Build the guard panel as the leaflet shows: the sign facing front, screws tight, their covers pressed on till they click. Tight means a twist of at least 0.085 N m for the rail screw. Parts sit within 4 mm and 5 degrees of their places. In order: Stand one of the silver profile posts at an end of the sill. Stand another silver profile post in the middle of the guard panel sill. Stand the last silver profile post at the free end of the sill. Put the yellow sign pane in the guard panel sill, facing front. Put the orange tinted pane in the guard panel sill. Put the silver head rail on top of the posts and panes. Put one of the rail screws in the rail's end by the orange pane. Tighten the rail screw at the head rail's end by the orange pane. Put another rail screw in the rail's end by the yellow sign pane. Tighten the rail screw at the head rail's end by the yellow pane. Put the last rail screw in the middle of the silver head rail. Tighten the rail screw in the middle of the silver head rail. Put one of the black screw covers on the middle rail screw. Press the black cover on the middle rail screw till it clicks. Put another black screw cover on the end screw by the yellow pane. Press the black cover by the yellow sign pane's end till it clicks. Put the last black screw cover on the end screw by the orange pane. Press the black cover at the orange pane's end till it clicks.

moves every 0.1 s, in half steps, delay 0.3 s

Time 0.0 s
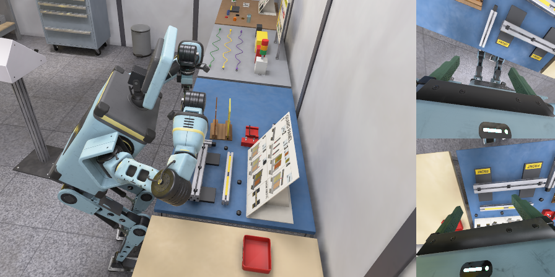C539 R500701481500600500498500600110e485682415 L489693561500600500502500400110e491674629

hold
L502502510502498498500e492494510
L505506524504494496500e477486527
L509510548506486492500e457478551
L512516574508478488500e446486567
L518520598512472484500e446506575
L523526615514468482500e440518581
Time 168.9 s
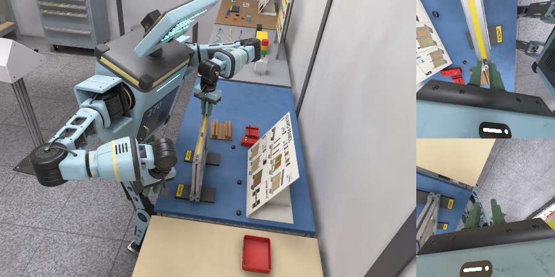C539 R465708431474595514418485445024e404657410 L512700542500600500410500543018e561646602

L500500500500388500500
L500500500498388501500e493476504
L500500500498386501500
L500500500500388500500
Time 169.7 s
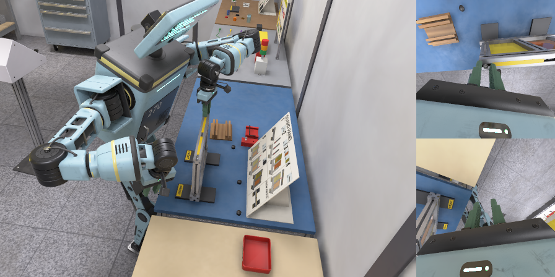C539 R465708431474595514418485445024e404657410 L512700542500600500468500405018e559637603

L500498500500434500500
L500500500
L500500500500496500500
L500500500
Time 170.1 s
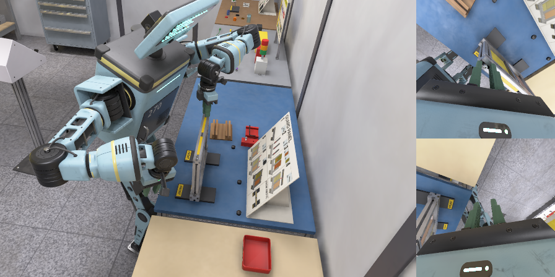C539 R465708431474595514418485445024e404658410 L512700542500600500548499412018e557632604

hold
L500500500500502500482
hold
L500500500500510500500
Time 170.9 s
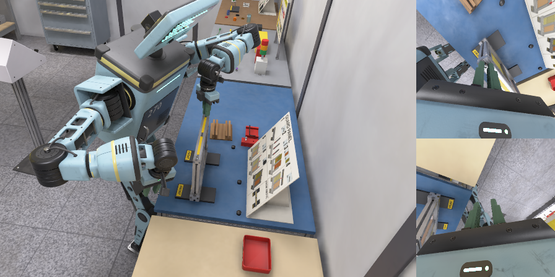C539 R465708431474595514418485445024e404658410 L512700542500600500554500416008e557631604

L500502500500612500500
L502502499500612500500
L500502500502612499500
L500502500502612499500e504516495
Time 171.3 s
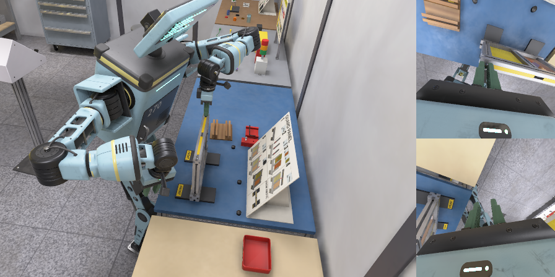C539 R465708431474595514418485445024e404657410 L512700542501600500483500402008e558635603

L500502500502612499500
L501502502502612499500
L501502502502612499500
L503502501502612499500e504516498
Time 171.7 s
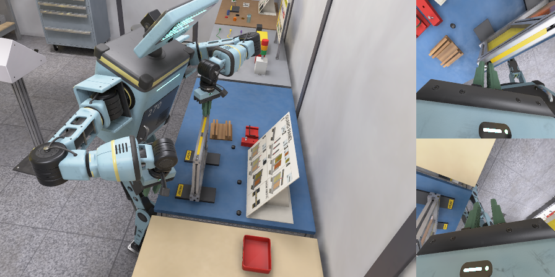C539 R465708431474595514418485445024e404657410 L512700542501600500415500448007e560640603

L503502501502612499500
L501502502502612499500
L501502502502612499500
L501502502500608500500e502514499
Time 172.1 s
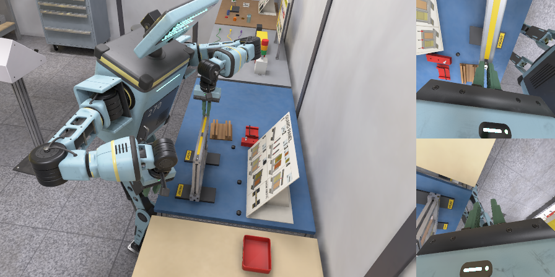C539 R465708431474595514418486445024e404657410 L512700542500600500404500529007e561645602

L501502502500582500500
L500502500500552500500
L500502500502540499500
L503502501502538499500
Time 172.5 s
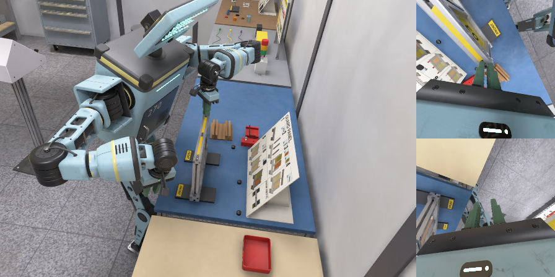C539 R465708431474595514418486445024e404657410 L512700542500600500457500590007e561649602

L503502501500536500500
L500502500500536500500
L500502500499536498500
L502502499499536498500
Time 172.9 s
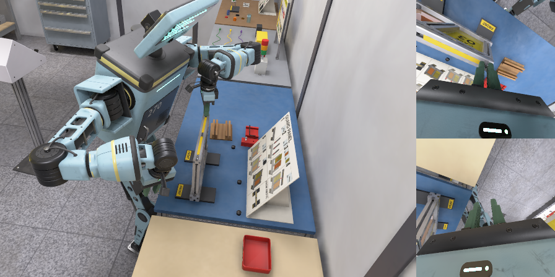C539 R465708431474595514418486445024e404657410 L512700542500600500491500600007e561650601

L502502499500536500500
L502502499500538500500
L500502500500538500500
L500502500500536500500e500500500
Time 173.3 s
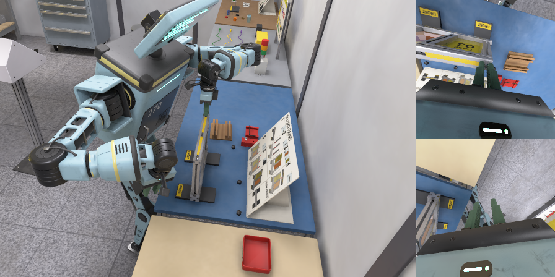C539 R465708431474595514418486445024e404657410 L512700542500600499518500598007e562652601

L500502500502536499500
L500502500502536499500
L500502500500538500500
L500502500500538500500
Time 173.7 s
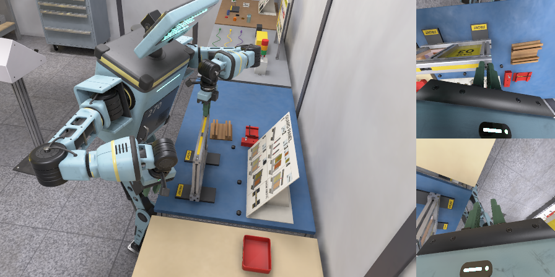C539 R465708431474595514418485445024e404657410 L512700542500600499545500589007e562653601

L502502499500536500500
L502502499500540500500
L500504500500568500500
L500504500500596500500e499508498
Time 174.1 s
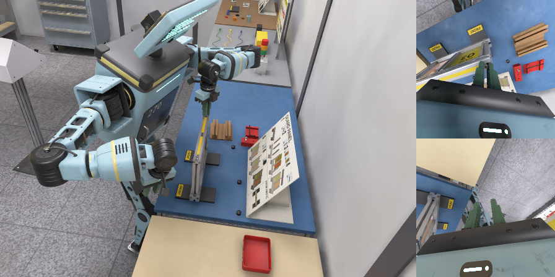C539 R465708431474595514418485445024e404657410 L512700542500600500568500573007e562654600

L500504500502610499500
L500504500502606499500
L500504500500580500500
L502504499500554500500
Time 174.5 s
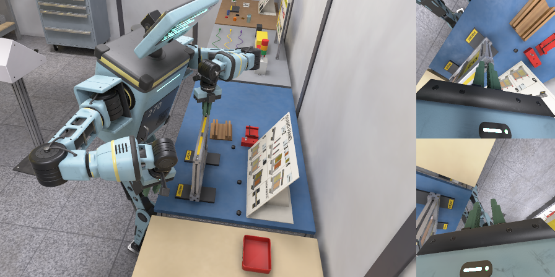C539 R465708431474595514418486445024e404657410 L512700542500600500595500532007e562656600

L503504501500540500500
L500504500500538500500
L500504500502536499500
L500504500502534499500
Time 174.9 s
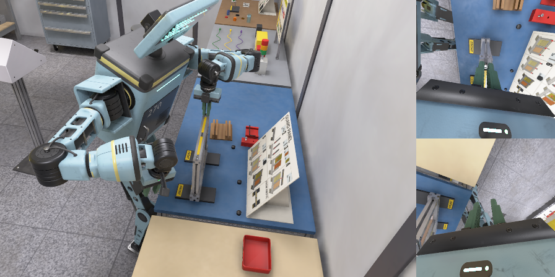C539 R465708431474595514418485445024e404657410 L512700542500600500596500471007e562659599

L500504500500522500500
hold
hold
L500500500500500500500
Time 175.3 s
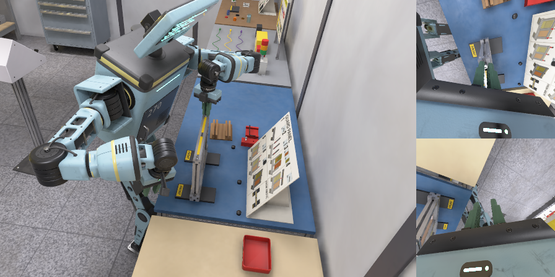C539 R465708431474595514418486445024e404657410 L512700542500600500584500446007e562660599

hold
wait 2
L502502499500498500514
L502502499500488500510
L500504500500450500500
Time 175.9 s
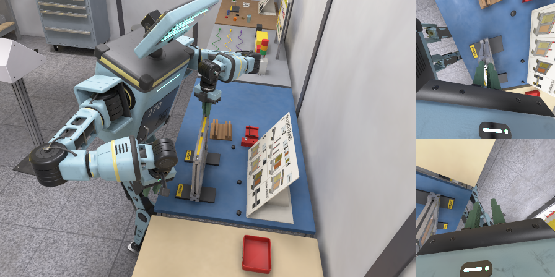C539 R465708431474595514418485445024e404657410 L512700542500600500582500443007e562661599

L500502500500410500500
L500500500500392500500
L500502500500388500500
L500502500500388500500e500480504
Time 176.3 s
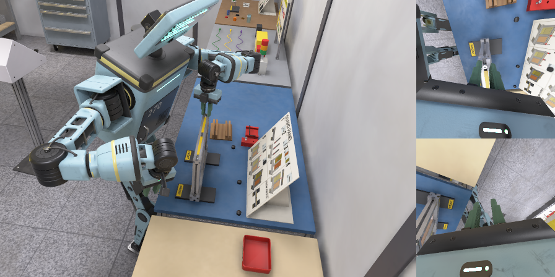C539 R465708431474595514418485445024e404657410 L512701542500600500594500465017e562660599

L499500498500386500500
L500498500500388500500
L500500500500388500500
L500500500500388500500
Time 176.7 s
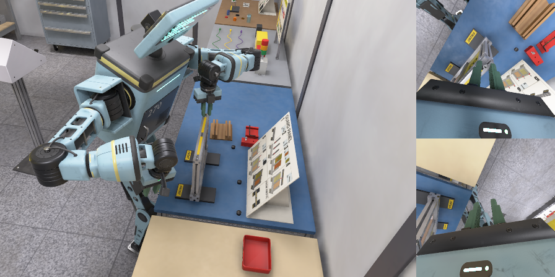C539 R465708431474595514418485445024e404657410 L512701542500600500588500547017e562657600

L500500500500388500500e498480505
L500500500500388500500
L500500500500386500500
L500500500500388500500
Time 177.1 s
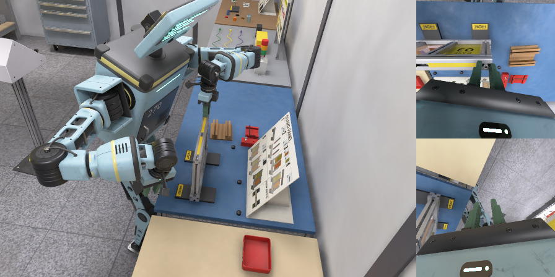C539 R465708431474595514418485445024e404657410 L512701542500600500524500597017e562654600

L500500500500388500500e497478504
L500500500500388500500
L500500500500388500500
L500500500500388500500
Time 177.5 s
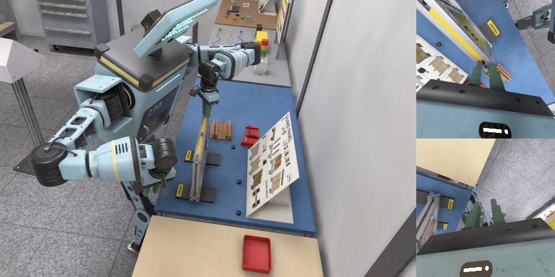C539 R465708431474595514418485445024e404657410 L512701542500600500444500583017e561650601

L500500500500388500500e496476505
L500500500500388500500
L499498498498388501500
L500500500500388500500
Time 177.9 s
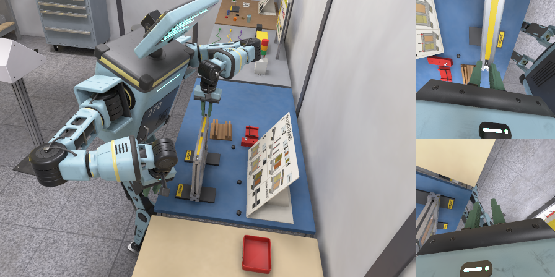C539 R465708431474595514418485445024e404657410 L512701542500600500401500513017e561646602

L500500500500388500500
L500500500500388500500e495476503
L500500500500386500500
L500500500500386500500
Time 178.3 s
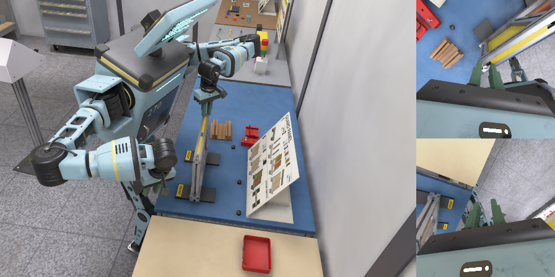C539 R465708431474595514418485445024e404657410 L512701542500600500424500435017e560642602

L500500500500388500500
L500500500500390500500e492474502
L500500500500396500500
L499498498497434499500
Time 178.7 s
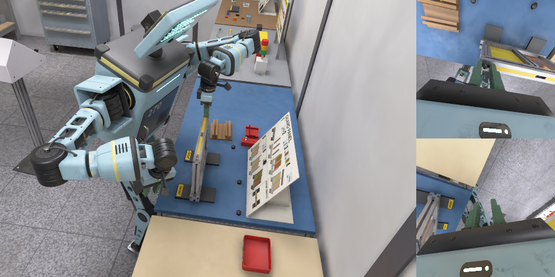C539 R465708431474595514418485445024e404657410 L512701542500600500499500400017e559637603

L500500500500476500500
L500500500500496500500
hold
L500500500500502500482
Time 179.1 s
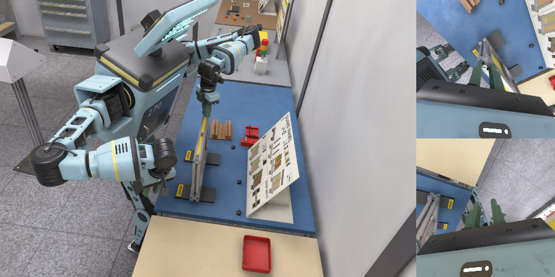C539 R465708431474595514418485445024e404657410 L512701542500600500556500417017e557633603

hold
L500500500500510500500
L500500500500550500500
L500500500500590500500
